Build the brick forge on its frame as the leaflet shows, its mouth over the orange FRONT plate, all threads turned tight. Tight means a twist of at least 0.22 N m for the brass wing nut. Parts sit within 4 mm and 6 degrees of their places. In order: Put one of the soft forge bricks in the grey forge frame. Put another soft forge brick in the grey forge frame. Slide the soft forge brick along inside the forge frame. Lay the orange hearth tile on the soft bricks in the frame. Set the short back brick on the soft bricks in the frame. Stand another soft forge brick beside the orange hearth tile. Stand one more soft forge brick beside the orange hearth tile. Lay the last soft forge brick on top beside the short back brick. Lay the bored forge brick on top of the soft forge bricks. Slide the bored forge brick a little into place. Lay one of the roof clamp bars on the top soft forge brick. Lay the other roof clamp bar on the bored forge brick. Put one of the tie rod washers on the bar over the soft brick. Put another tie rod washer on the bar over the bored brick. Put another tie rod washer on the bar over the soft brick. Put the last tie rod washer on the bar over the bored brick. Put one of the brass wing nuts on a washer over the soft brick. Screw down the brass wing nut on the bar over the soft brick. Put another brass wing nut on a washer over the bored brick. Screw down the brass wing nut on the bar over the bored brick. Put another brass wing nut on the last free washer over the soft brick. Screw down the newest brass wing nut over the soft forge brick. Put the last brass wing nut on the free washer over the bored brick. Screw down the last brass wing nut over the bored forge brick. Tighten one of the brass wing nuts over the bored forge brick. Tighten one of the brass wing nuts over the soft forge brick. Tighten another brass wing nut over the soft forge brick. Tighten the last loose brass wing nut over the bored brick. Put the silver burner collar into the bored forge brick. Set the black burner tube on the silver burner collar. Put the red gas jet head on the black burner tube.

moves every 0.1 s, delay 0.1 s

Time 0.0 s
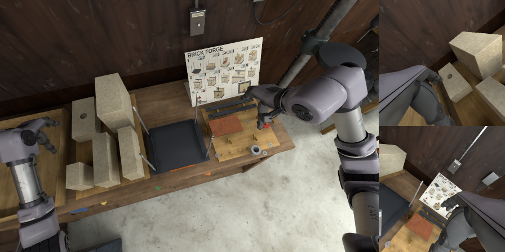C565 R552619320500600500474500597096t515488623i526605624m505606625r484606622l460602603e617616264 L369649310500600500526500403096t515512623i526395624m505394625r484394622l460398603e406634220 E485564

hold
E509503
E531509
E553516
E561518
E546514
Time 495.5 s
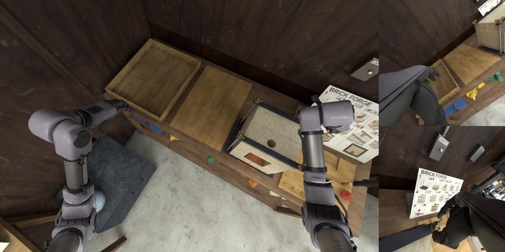C568 R636659315500600500597500523016t517524624i522568625m505543574r489540566l473538560e599638231 L433643308500600500451500413096t515525617i527382616m505381617r483381614l458387595e417645225 E500568

R500486500500499500500t499512498i499489497m500500497r500500497
R500492500500484500500t499511498i499490497m500500497r500500497l500500497
R501498500500465500500t499497501i500502501m500500502r500500502l500500501
R501500499500455500500t499495501
R500500500500452500500t500500501i500501501m500500501r500500501l500500501
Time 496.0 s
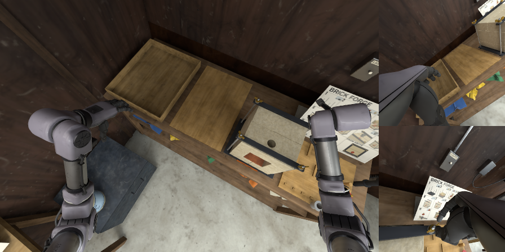C568 R636655315500600500584500555003t515533623i522560624m505543573r489540565l473538558e608634225 L433643308500600500451500413096t515525617i527382616m505381617r483381614l458387595e417645225 E500568

R499500500500452501500t500498501i500502501m500500501r500500501l500500501
R499500499500452502500
R499499500501454502500
R500499500501454502500
R501500500500457501500
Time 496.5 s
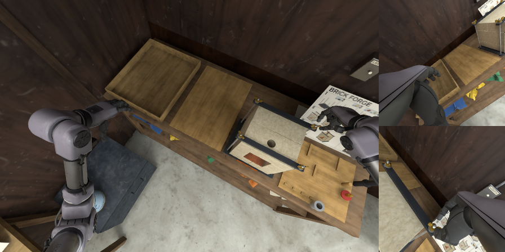C568 R636655314501600499509501600008t515529625i522563626m505543575r489540566l473538559e635605209 L433643308500600500451500413096t515525617i527382616m505381617r483381614l458387595e417645225 E500568

R501499501501458501500
R497493503501465501500
R491481506501479501500
R481478511500488501500
R468487519499487500500
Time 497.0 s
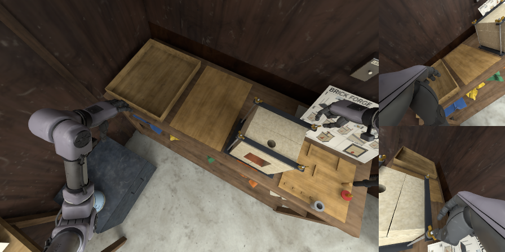C568 R633649316501600500452500588009t515529625i522563626m505543575r489540566l473538560e637599215 L433643308500600500451500413096t515525617i527382616m505381617r483381614l458387595e417645225 E500568

R456496527500483500500
R451500529500481501500
R453500528499481500500
R453501528500481500500
R453501528500482500500
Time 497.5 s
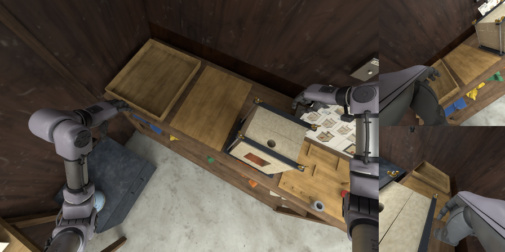C568 R609647330500600500426500567009t515529625i522563626m505543575r489540566l473538560e618620237 L433643308499600500451500413096t515525617i527382616m505381617r483381614l458387595e417645225 E500568

R453501528500482499500
R453500529500481499500
R453501528500481500500
R461506523500484500500
R476517514500490499500
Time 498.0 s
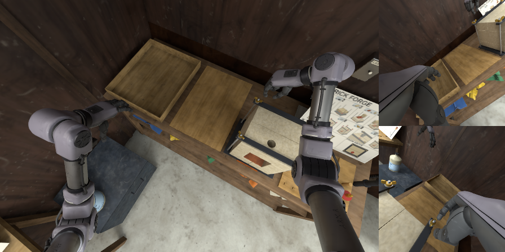C568 R584648345499600500407499537009t515529625i522563626m505543575r489540566l473538560e591623263 L433643308499600500451500413096t515525617i527382616m505381617r483381614l458387595e417645225 E500568

R489521506500496500500
R497514501500499500500
R499506501
R500502501
hold
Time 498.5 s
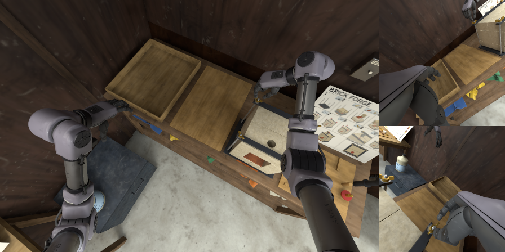C568 R579655348500600500405500531009t515529625i522563626m505543575r489540566l473538560e583622268 L433643308500600500451500413096t515525617i527382616m505381617r483381614l458387595e417645225 E500568

hold
hold
R500500500500498500500
R501501500500495500500
R501506500
R500511499
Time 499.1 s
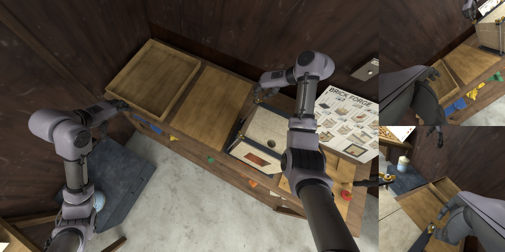C568 R579656348500600500404500529009t515529625i522563626m505543575r489540566l473538560e583621269 L433643308500600500451500413096t515525617i527382616m505381617r483381614l458387595e417645225 E500568

R499514499
R500512500500502500500
R501508500500516500500
R501503500500530500500
R501501499500535500500
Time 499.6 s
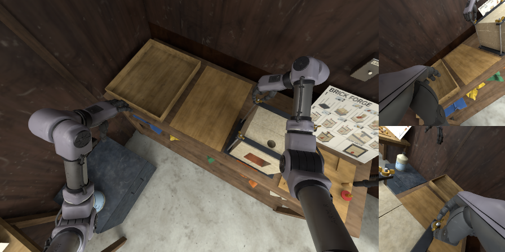C568 R579661348500600500407500537009t515529625i522563626m505543575r489540566l473538560e583624266 L433643308500600500451500413096t515525617i527382616m505381617r483381614l458387595e417645225 E500568

R500500499500537500500
R501500499501538500500t503501500
R501500500501537500500
R501500500500538500500t505501500
R501500500500536500500t506501500i500499499
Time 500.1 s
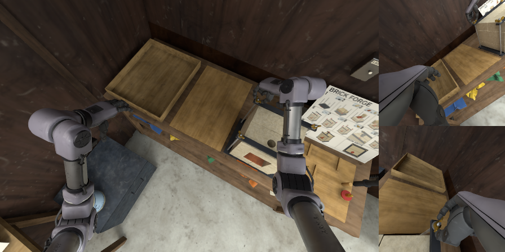C568 R580661348500600500451500587009t511529624i522564626m505543575r489540566l473538560e579636252 L433643308500600500451500413096t515525617i527382616m505381617r483381614l458387595e417645225 E500568

R501500500500529499500t507501500
R501500500500523499500t508501500
R501500500500520499500t509501500
R501500500500520499500t510502500
R501499500500519499500t511502500
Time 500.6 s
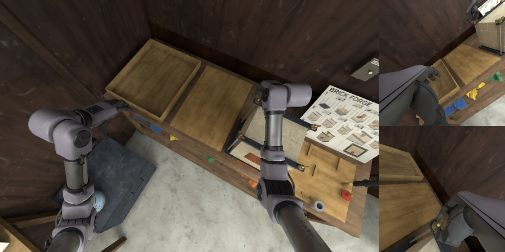C568 R580662347499600500500500600010t511529624i522564625m505543575r489540566l473538560e568641249 L433643308500600500451500413096t515525617i527382616m505381617r483381614l458387595e417645225 E500568

R501499499500519499500
R501500500501520500500t512502500i500499500
R501500500500518500500t513502500
R500499500500512499500
Rt514503500
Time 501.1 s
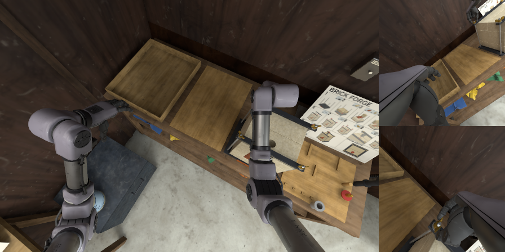C568 R580662347499600500533500594010t511529624i522564625m505543575r489540566l473538560e560641249 L433643308500600500451500413096t515525617i527382616m505381617r483381614l458387595e417645225 E500568

hold
Rt515503499
R501500500500501500500t515501499i500501500
R501500500500497500500t515500499i500502500
R500500500500494500500
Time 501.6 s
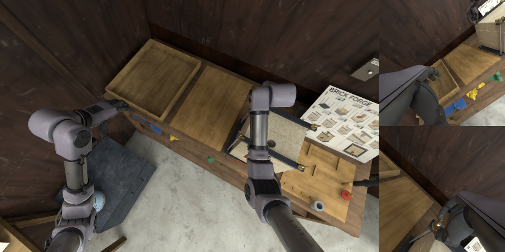C568 R580662347500600500534500594010t513528624i522564625m505543575r489540566l473538560e560641249 L433643308500600500451500413096t515525617i527382616m505381617r483381614l458387595e417645225 E500568

R500499501500493500500i500503500
R499499501500493500500t512499500
R499499501500492500500
R499498501500491501500t510499500i500503501
R498498501500491501500i500503501
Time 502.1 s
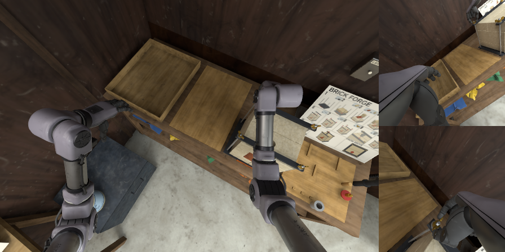C568 R580662347500600500518500598012t519528624i522566625m505543575r489540566l473538560e563641249 L433643308500600500451500413096t515525617i527382616m505381617r483381614l458387595e417645225 E500568

R497497501500493500500t506499500
R497491500500496500500
R497485500t499501501i500497500
R498484501500500501500t495503500i500496499
R500488501500498501500t493507499i500492498m500500498r500500498l500500499
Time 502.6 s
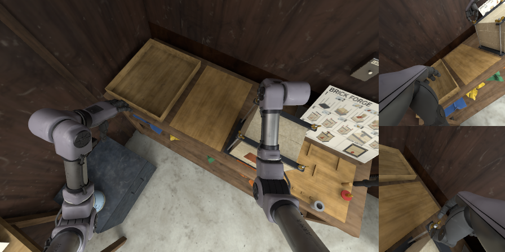C568 R580657347500600500509500600014t522526625i522567626m505543575r489540566l473538560e566641250 L433643308500600500451500413096t515525617i527382616m505381617r483381614l458387595e417645225 E500568

R500493500500485500500t495510497i499489497m500500497r500500497l500500497
R500498500500471500500t497500500i500501500m500501500r500500499l500500501
R501500500500465500500t499502500i500499500m500500501l500500501
R501498498500465500500t499496502i500505502r500500502
R504489492500476501500t500498501
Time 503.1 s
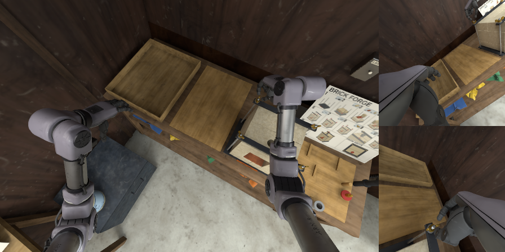C568 R580655347501600500473500596006t515531624i522561625m505544574r489540565l473538559e575638252 L433643308500600500451500413096t515525617i527382616m505381617r483381614l458387595e417645225 E500568

R510483483499486501500
R517494471499487500500t500499500
R522510461500485500500
R520516463500486501500
R516513472499489501500
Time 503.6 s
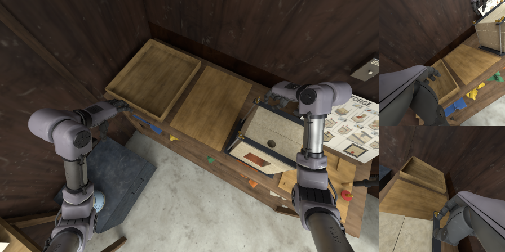C568 R588653334501600500439500580009t515529625i522563626m505543574r489540566l473538559e593635244 L433643308500600500451500413096t515525617i527382616m505381617r483381614l458387595e417645225 E500568

R509507486499494501500
hold
hold
hold
B499501501
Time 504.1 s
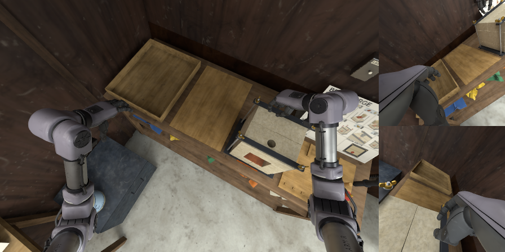C568 R591656328500600500433500575009t515529625i522563626m505543574r489540566l473538559e603634236 L433643308500600500451500413096t515525617i527382616m505381617r483381614l458387595e417645225 E500568

B495508507
B488520518
B479532529
B473540536
B471543539
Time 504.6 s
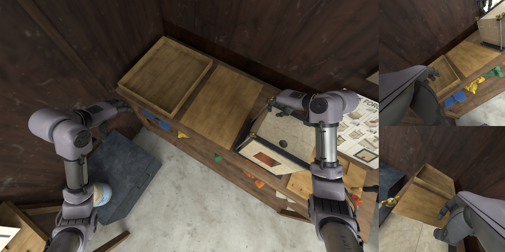C568 R586661330500600499433500574009t515529625i522563626m505543574r489540566l473538559e601639238 L428648309500600500451500413096t515525617i527382616m505381617r483381614l458387595e415651228 E500568

R499500499 B473541537
B478533530
B487519518
B495507507
hold
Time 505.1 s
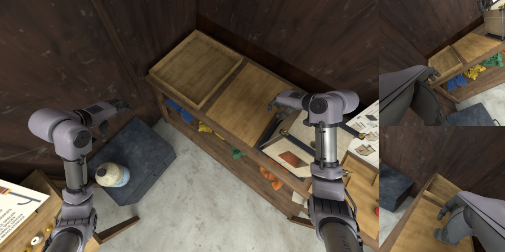C568 R589651332500600499434501575009t515529625i522563626m505543574r489540566l473538559e601629240 L431638311500600500451500413096t515525617i527382616m505381617r483381614l458387595e415640229 E500568

hold
hold
hold
hold
R507495487500495500500
R515489473500489500500
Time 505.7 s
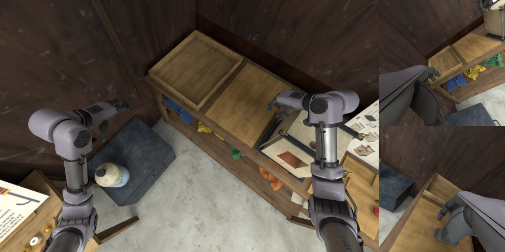C568 R595654325500600500434500575009t515529625i522563626m505543574r489540566l473538559e606632233 L437642306500600500450500414096t515525617i527382616m505381617r483381614l458387595e420644223 E500568

R523486462500485500500
R523487460500483501500
R517500469500487501500
R508514485500494501500
R502516493
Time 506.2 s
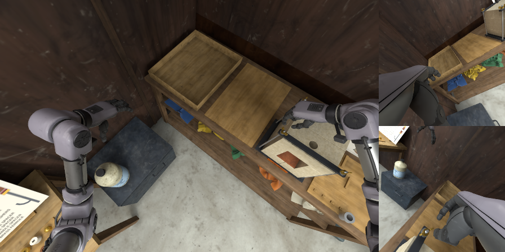C568 R604649308501600500418500557009t515529625i522563626m505543574r489540566l473538559e629615216 L437642306500600500450500414096t515525617i527382616m505381617r483381614l458387595e419643223 E500568

R501509497499499500500
R501503499
hold
hold
hold
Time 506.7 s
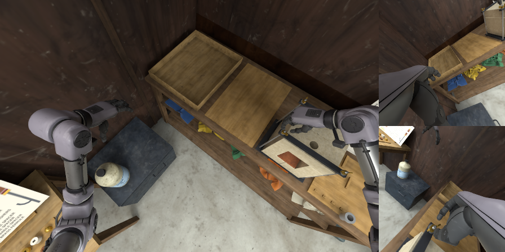C568 R600651313500600500416500555009t515529625i522563626m505543574r489540566l473538559e625612222 L432638312500600500450500413096t515525617i527382616m505381617r483381614l458387595e415640229 E500568

R500506500
R500512500
R499514500
R500513500500503500500
R501508500500517500500
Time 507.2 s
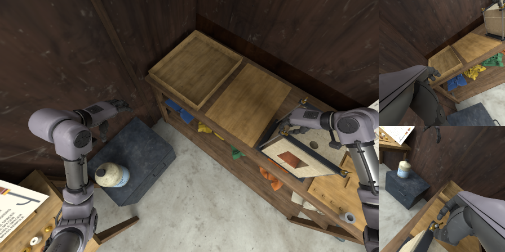C568 R600655313500600499416500555009t515529625i522563626m505543574r489540566l473538559e623615222 L432638312500600500450500413096t515525617i527382616m505381617r483381614l458387595e415640229 E500568

R501502499500532500500
R501500499501539500500
R500500500501540500500
R499500500501540500500
R499499499501540500500
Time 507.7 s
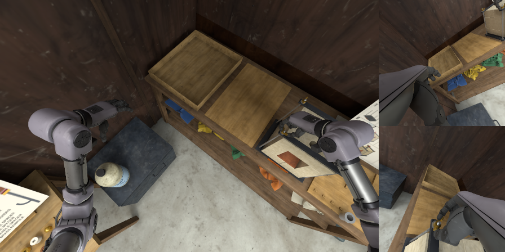C568 R606660306500600499458501591010t513528625i522563626m505543574r489540566l473538559e627619204 L437642306500600500450500414096t515525617i527382616m505381617r483381614l458387595e419644223 E500568

R500499499501542499500t504502500
R501500500500540499500
R500499500500533500500t506502500
R500499500500524499500t507502499
R500500500500520499500i500500499
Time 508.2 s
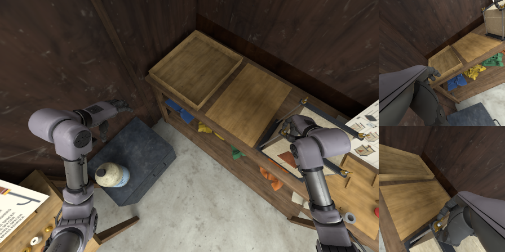C568 R600657312499600500526500597010t510528625i522563626m505543574r489540566l473538559e602635211 L432638312499600500450500413096t515525617i527382616m505381617r483381614l458387595e415640229 E500568

R501499500500519499500t509503499i500500499
R501499500500514499500t510503500
R501499500499510499500t508502500
R501499500500507500500t505505499i499495499m500500499r500500499l500500499
R501499500500507500500t504509498i499491498m500500497r500500497l500500497
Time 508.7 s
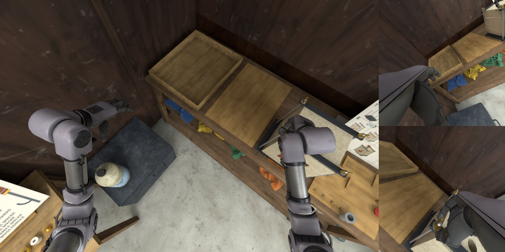C568 R600657312500600500551500586010t511528624i522564625m505543574r489540566l473538559e588641216 L432638312500600500450500413096t515525617i527382616m505381617r483381614l458387595e415640229 E500568

R501499500500508500500t505512498i499489497
R501499500500508499500m500500497r500500497
R501499499500507499500m500500497r500500497l500500498
R502499499500507500500t508508499i500493498m500500497l500500498
R502499499500508500500t508506500i500495499m500500497r500500497l500500498
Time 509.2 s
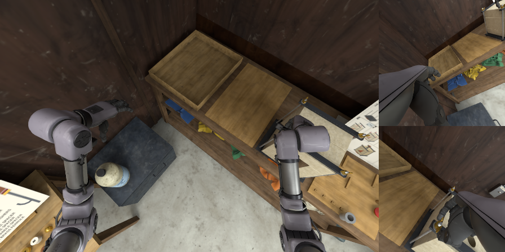C568 R600657312500600500561500580008t507530623i522562625m505543570r489540562l473538556e583643218 L432638312499600500450500413096t515525617i527382616m505381617r483381614l458387595e415640229 E500568

R502499499499508499500t508504500i500496499m500500497r500501498l500501498
R502499499499507499500t508503500i500497499m500501499l500501499
R502499499500507500500t508503500i500498499m500500501r500501501l500501500
Rt508502500m500500503r500500502l500500502
Ri500499500m500500503r500500503
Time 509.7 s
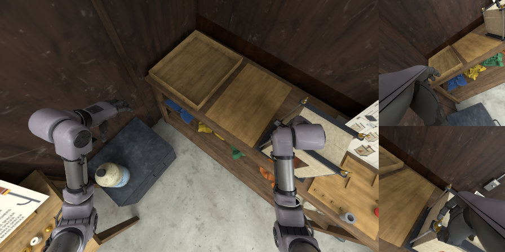C568 R600657312500600500568500573009t507529624i522563625m505544567r488541559l473538554e579644221 L432638312500600500450500413096t515525617i527382616m505381617r483381614l458387595e415640229 E500568

Rm500500503l500499502
Rr500499502l500500502
R501500500500500500500m500500502r500499502l500500502
Rt508502500
hold
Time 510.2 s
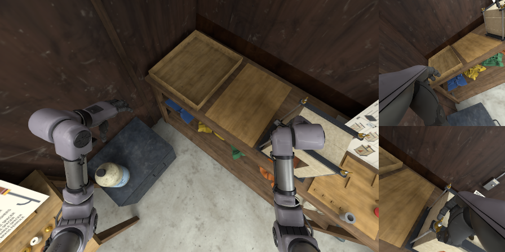C568 R600657312499600501569500572010t508528624i522563626m505544571r489540563l473538557e579644221 L432638312500600500450500413096t515525617i527382616m505381617r483381614l458387595e415640229 E500568

Rm500500501
R500500500500500500500
hold
hold
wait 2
R501499500499499499500r500500501l500499501
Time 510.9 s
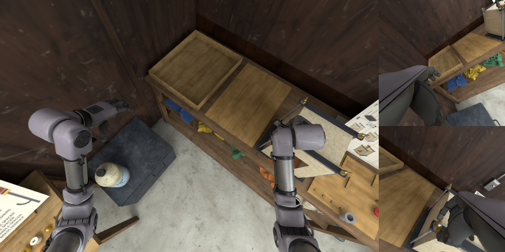C568 R600657312499600501568500573010t508528624i522563626m505544572r489540564l473538558e579644220 L432638312500600500450500413096t515525617i527382616m505381617r483381614l458387595e415640229 E500568

R502499499499495499500t507500501i500501500m500500501
R502499499500493500500t506499500i500503500m500500502r500500502l500500502
R502499499500492500500l500500501
R502499500500491500500t505499500i500503500
R501498500500491500500t505499500i500504500
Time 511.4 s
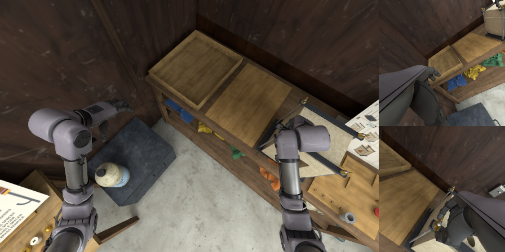C568 R600657312500600500559500581012t512527624i522564625m505544574r489540566l473538559e583643218 L432638312500600500450500413096t515525617i527382616m505381617r483381614l458387595e415640229 E500568

R501498500500491500500t505499500
R501496501500492500500t505499500
R500490501
R500484501t501504500i500498500
R500482501t500509498i500492498m500500498r500500498l500500498
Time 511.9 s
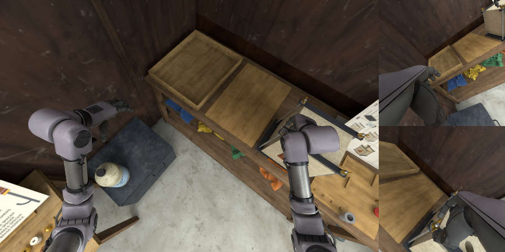C568 R606657305500600500548500588016t517525624i522568625m505544574r489540566l473538559e595644209 L437642306500600500450500414096t515525617i527382616m505381617r483381614l458387595e419644223 E500568

R500486500t499509498m500500497r500500497
R500492500t499508498i499493498m500500497r500500497l500500497
Rt499497502i500502502m500500502r500500502l500500502
R500500500t499496501i500504501m500500502l500500502
R500500500500499500500t500501500i500498500m500500501r500500501l500500501
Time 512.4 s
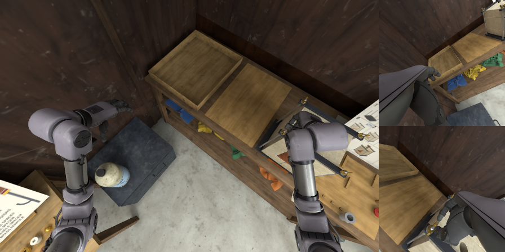C568 R601649312500600500548500588005t515532623i522562625m505543573r489540565l473537558e593639219 L432638312500600500450500413096t515525617i527382616m505381617r483381614l458387595e415640229 E500568

Rt500498500i500501500m500500501r500500501l500500501
R500500500t500498501i500501501
hold
Rt500494501i501507502m500500504
Rt500484503i502520503m500504522
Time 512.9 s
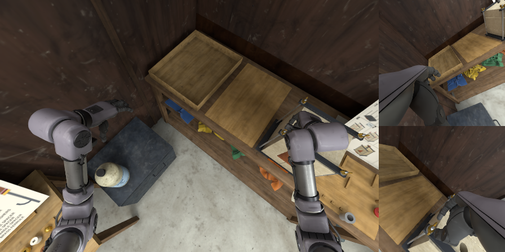C568 R601649312500600500547500588009t515529624i522564626m505543574r489540566l473537560e593639219 L432638312500600500450500413096t515525617i527382616m505381617r483381614l458387595e415640229 E500568

Rt500470501i502527502m500527543
Rt500466499i503533498m500552545
Rt500475497i502523496m500552528
Rt500486497i501514497m500534508
Rm500517499
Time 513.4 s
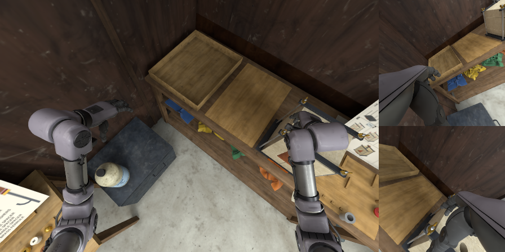C568 R601649312500600500547500588091t515492624i525601626m505594626r489540566l473537560e593639219 L432638312500600500450500413096t515525617i527382616m505381617r483381614l458387595e415640229 E500568

Rt500497499m500509499
Rm500506500
R500499500t500502500i499495501m500497500
R500492500t500505501i499491501m500491500
R500484500t500509501i499488501m500488500
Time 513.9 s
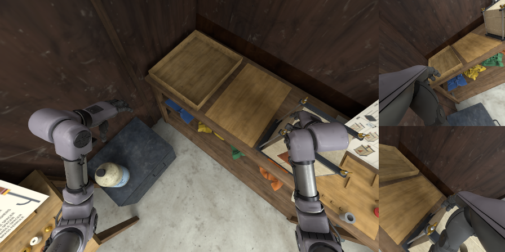C568 R601649312500600500547500588096t515488623i526604624m505605625r489540566l473537560e593639219 L432638312500600500450500413096t515525617i527382616m505381617r483381614l458387595e415640229 E500568

R500482500t500510501i499489500m500489500
R500485500t500511500i500495500m500489500
Rt500511500i500495500m500495500
R500497500t500505500i500496500m500496500
Rt500502500i500499500m500499500
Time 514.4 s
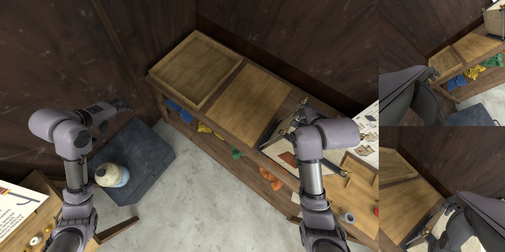C568 R601641312500600500547500588069t515505624i524589625m505588625r489540566l473537560e596637222 L432638312500600500450500413096t515525617i527382616m505381617r483381614l458387595e415640229 E500568

Rt500506500i500497500m500496500r500500499l500500499
Rt500502500i500498500m500499500r500500499l500500499 B500499499
Rt500504500i500497500m500498500 B497494495
Rt500498500i500499500m500501500r500500501l500500501 B491485486
Rr500500501l500500501 B483473475
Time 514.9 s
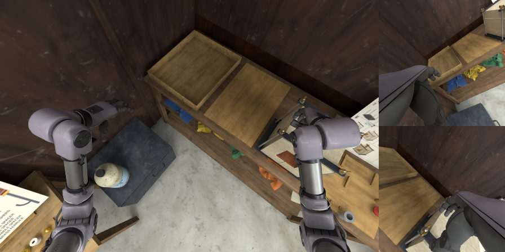C568 R604644310500600500548500588062t515509624i524586625m505586625r489540566l473537559e599640220 L435641311499600500450500413096t515525617i527382616m505381617r483381614l458387595e418643228 E500568

Rt500498500i500501500 B477464467
B473456460
B469451454
B467449452
B466447451
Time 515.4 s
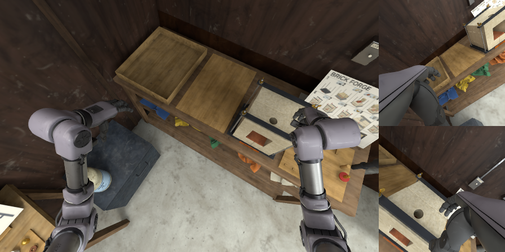C568 R607645305500600500549500587064t515507624i524586625m505586625r489540566l473537560e598641218 L439642307500600500449500414096t515525617i527382616m505381617r483381614l458387595e417644225 E500568

B469450454
B472455458
B475461463
B481469471
B487479480
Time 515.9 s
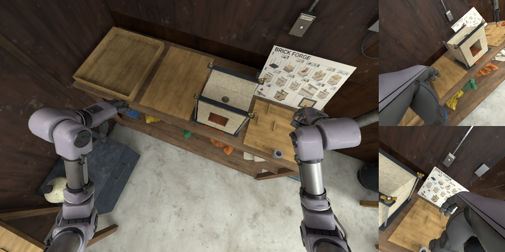C569 R605643305500600500548500588064t515507624i524586625m505586625r489540566l473537560e597639217 L436640306499600500449500414096t515525617i527382616m505381617r483381614l458387595e416642224 E500568

B494491491
hold
hold
hold
hold
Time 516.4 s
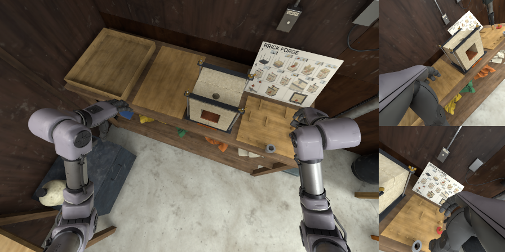C569 R600645310500600500547500588064t515507624i524586625m505586625r489540566l473537560e595641220 L431642310499600500450500413096t515525617i527382616m505381617r483381614l458387595e414644227 E500568

hold
R505515499500495500500
R510532497500490500500
R513544494500486500500
R514550495501484501500
